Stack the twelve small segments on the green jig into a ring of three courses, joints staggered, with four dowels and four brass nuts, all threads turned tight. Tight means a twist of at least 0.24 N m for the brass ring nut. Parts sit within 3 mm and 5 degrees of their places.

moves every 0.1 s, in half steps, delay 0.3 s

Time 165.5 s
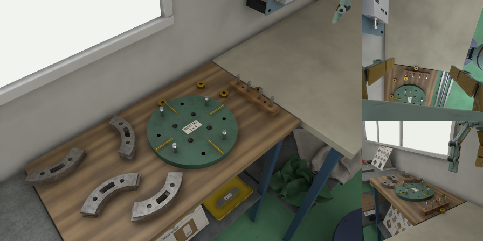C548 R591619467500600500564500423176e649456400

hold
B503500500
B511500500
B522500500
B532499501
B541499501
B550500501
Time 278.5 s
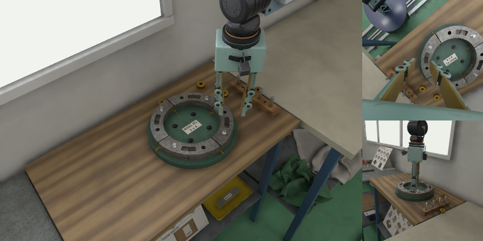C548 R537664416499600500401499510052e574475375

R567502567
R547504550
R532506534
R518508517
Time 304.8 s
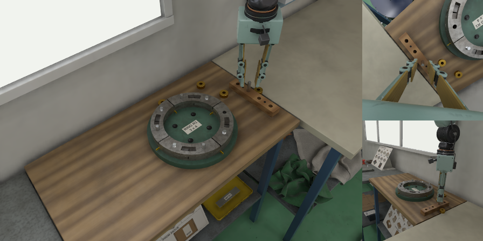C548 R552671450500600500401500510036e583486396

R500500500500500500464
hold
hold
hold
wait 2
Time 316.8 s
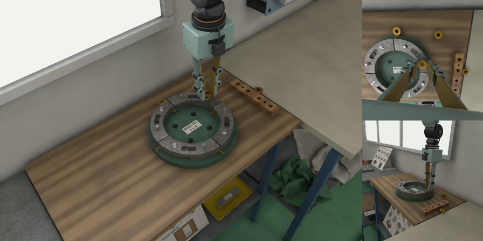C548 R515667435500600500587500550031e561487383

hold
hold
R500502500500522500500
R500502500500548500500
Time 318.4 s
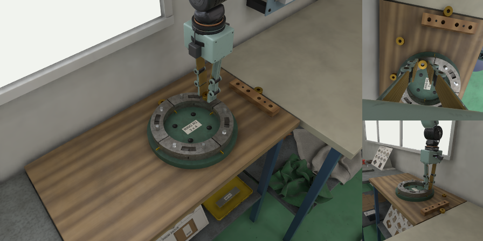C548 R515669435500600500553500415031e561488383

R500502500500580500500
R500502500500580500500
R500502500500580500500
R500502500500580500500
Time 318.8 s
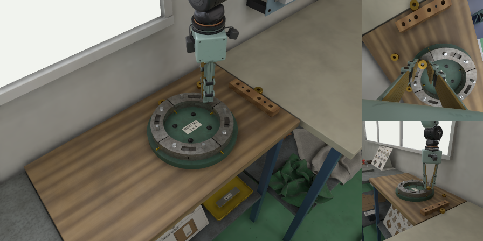C548 R515669435500600500495500400031e560488383

R500502500500580500500
R500502500500580500500
R500502500500580500500
R500502500501580502500
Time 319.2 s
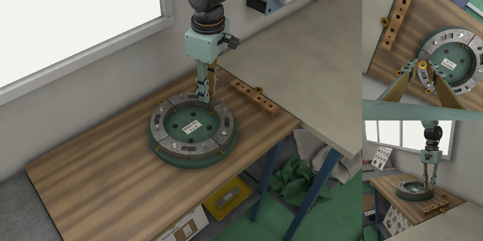C548 R515669435500600500438500421031e560488383

R500502500500580500500
R500502500500580500500
R500502500498580501500
R500502500500582500500
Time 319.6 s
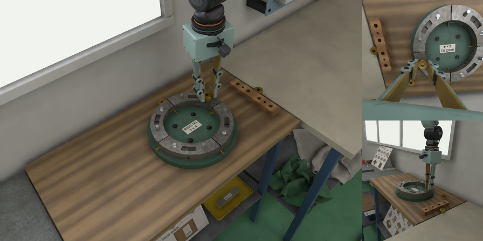C548 R515669435500600500404500471031e560488383

R500502500500580500500
R500502500501580502500
R500502500500580500500
R500502500500580500500
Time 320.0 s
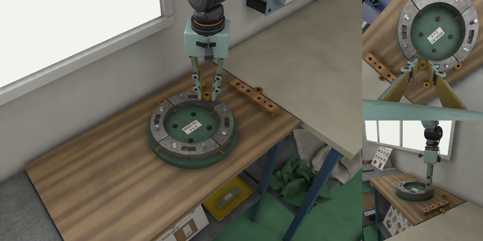C548 R515669435500600500405500532031e560489383

R500502500501580502500
R500502500501580502500
R500500500500580500500
R500500500500582500500
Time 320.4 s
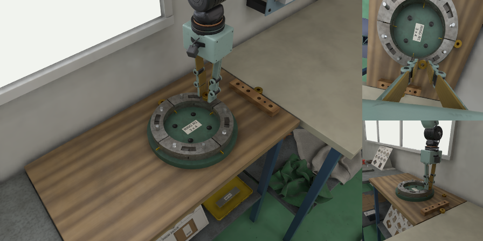C548 R515669435500600500441500581031e560489383

R500500500500580500500
R500500500500580500500
R500500500500580500500
R500500500500576500500
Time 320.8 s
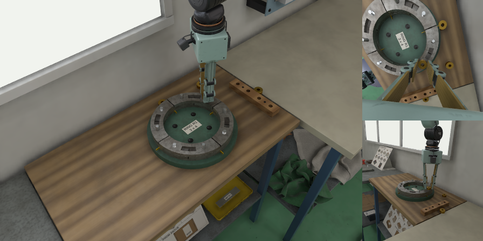C548 R515669435500600500498500600031e560489383

R500500500500566500500
R500500500500550500500
R500500500500524500500
hold
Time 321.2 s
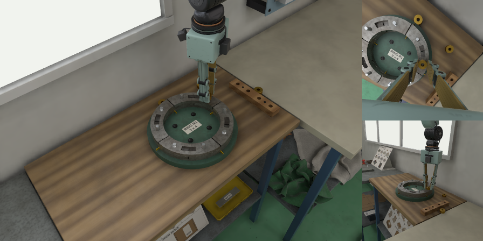C548 R515669435500600500552500585031e560489383

R500500500500500500500
hold
R500500500500500500510
R500500500500500500508
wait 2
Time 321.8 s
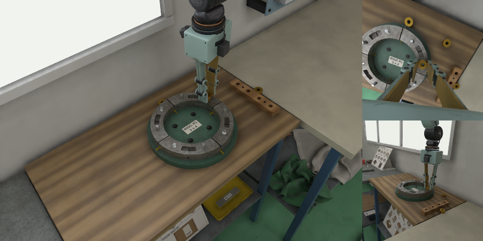C548 R515669435500600500561500579031e561489383

R500500500500492500500
R500500500500470500500
R500500500500448500500
R500500500500432500500
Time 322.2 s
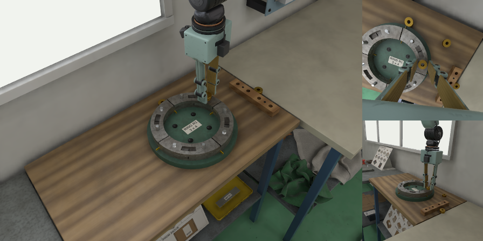C548 R515669435500600500560500580039e561489383

R500500500500422500500
R500500500500420500500
R500500500500420500500
R500500500500420500500
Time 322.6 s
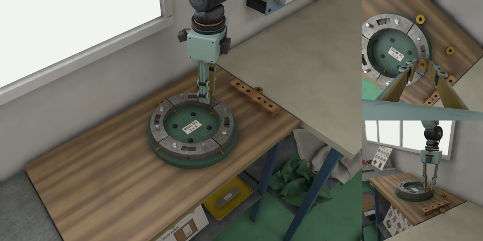C548 R515669435500600500522500597039e560489383

R500500500500420500500
R500500500500420500500
R500500500500420500500
R500500500500420500500
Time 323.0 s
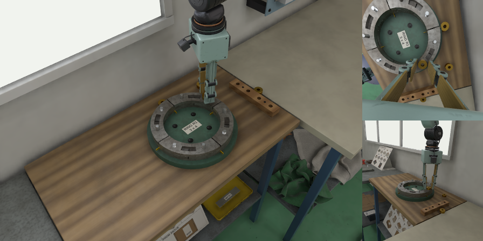C548 R515669435500600500462500593039e560489383

R500500500500422500500
R500500500500422500500
R500500500500420500500
R500500500500420500500
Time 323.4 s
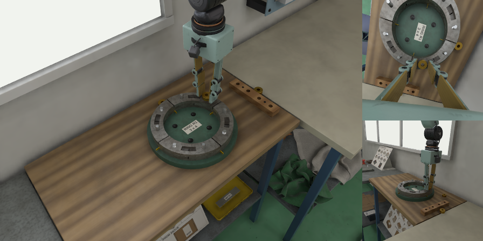C548 R515669435500600500416500554039e560489383

R500500500500420500500
R500500500500420500500
R500500500500420500500
R500500500500420500500
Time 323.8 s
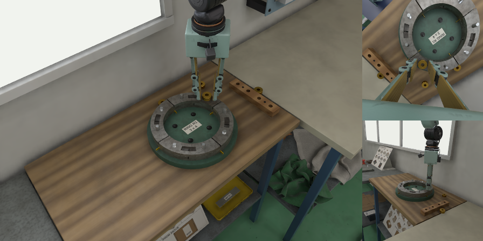C548 R515669435500600500400500496039e560489383

R500500500500420500500
R500500500500420500500
R500500500500420500500
R500500500500422500500
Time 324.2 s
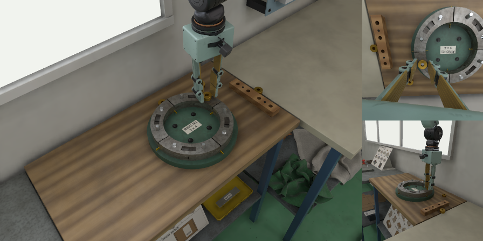C548 R515669435500600500421500439039e560489383

R500500500500422500500
R500502500500420500500
R500502500500420500500
R500500500500420500500
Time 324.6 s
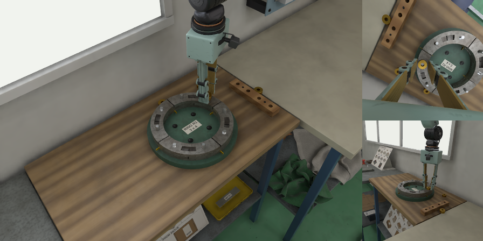C548 R515669435500600500470500405039e560489383

R500498500500420500500
R500500500500422500500
R500500500500432500500
R500500500500444500500
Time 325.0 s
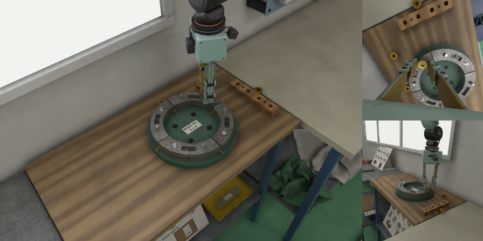C548 R515669435500600500530500405039e560489383

R500500500500468500500
hold
hold
hold
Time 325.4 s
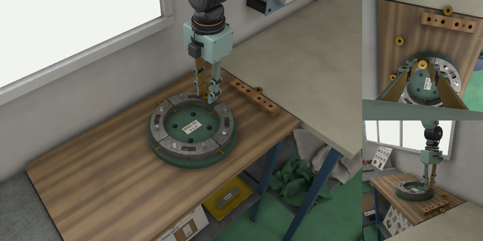C548 R515669435500600500571500429039e560489383

R500500500500500500484
hold
hold
hold
hold
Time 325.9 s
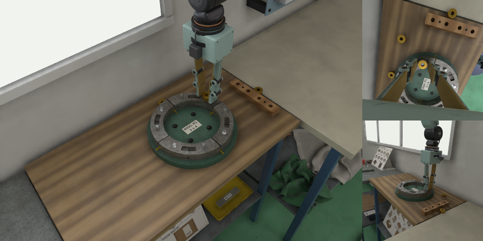C548 R515669435500600500572500430039e560489383

hold
R500500500500512500492
R500500500500536500500
R500500500500556500500
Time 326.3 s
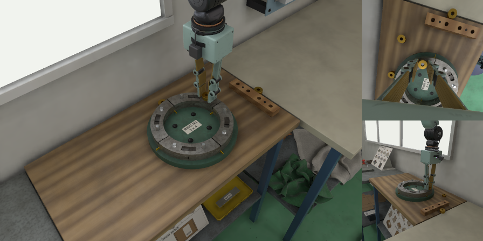C548 R515670435500600500572500430031e560489383

R500500500500570500500
R500500500500578500500
R500500500500580500500
R500500500500580500500
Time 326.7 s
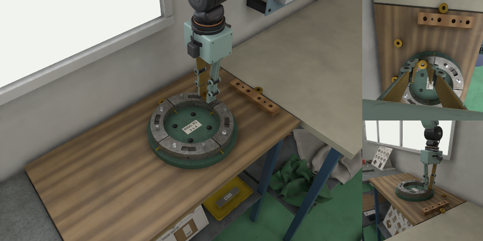C548 R515670435500600500547500412031e560489383

R500500500500580500500
R500500500500580500500
R500500500500580500500
R500500500500580500500
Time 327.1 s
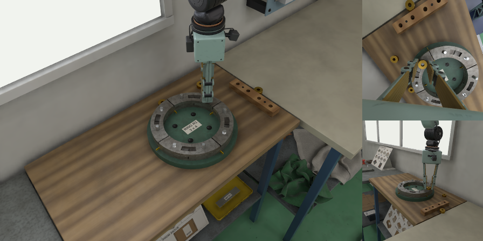C548 R515670435500600500488500401031e560489383

R500500500500580500500
R500500500500580500500
R500500500500580500500
R500500500500580500500
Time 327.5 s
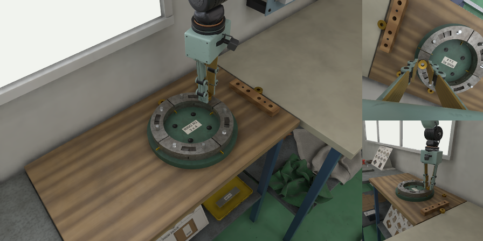C548 R515670435500600500433500426031e560489383

R500500500500580500500
R500500500500580500500
R500500500500580500500
R500500500500580500500
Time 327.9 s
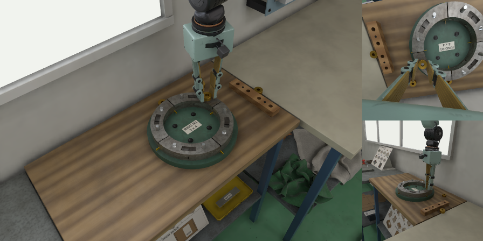C548 R515670435500600500402500478031e560489383

R500500500500580500500
R500500500500580500500
R500500500500580500500
R500500500500580500500
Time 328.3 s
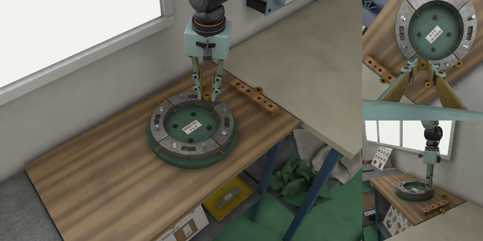C548 R515670435500600500408500538031e560489383

R500500500500580500500
R500502500500580500500
R500502500500580500500
R500502500498580501500
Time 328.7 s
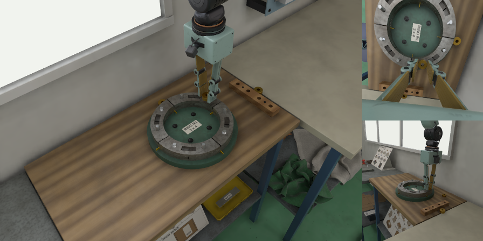C548 R515670435500600500446500584031e560489383

R500502500500580500500
R500502500500580500500
R498502501500576500500
R500502500500566500500
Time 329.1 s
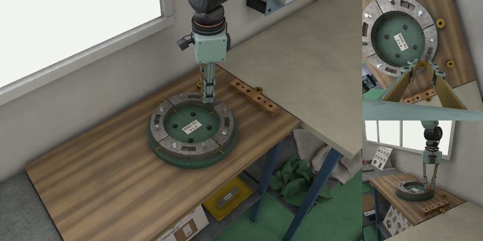C548 R515670435500600500505500600031e560489383

R500502500500552500500
R500502500501528502500
hold
hold
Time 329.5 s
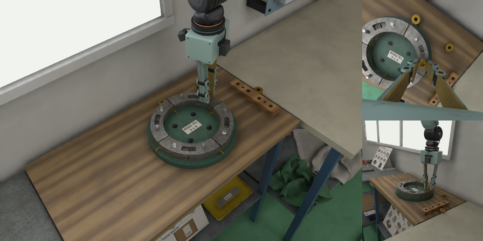C548 R515670435501600500555500583031e560489383

R498502501499500498510
R498502501499500498508
hold
R500500500
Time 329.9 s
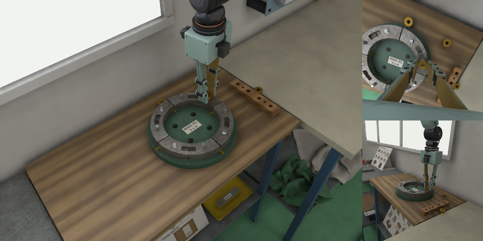C548 R515670435500600500562500579031e560489383

R502498499501492502500
R500498500501472502500
R500500500500450500500
R500500500500432500500
